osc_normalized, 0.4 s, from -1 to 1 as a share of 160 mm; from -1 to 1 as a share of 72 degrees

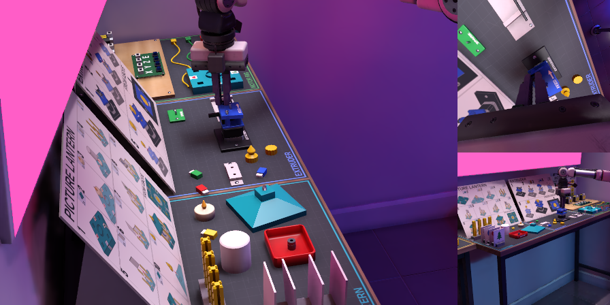R 746 26 88, 0 0 -100, -99 13 0, 7. Camera 614 1486 763, 8 -87 -48, -100 -5 -7

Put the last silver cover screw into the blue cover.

[0.000, 0.000, 0.000, 0.004, 0.002, 0.001, 0.60]
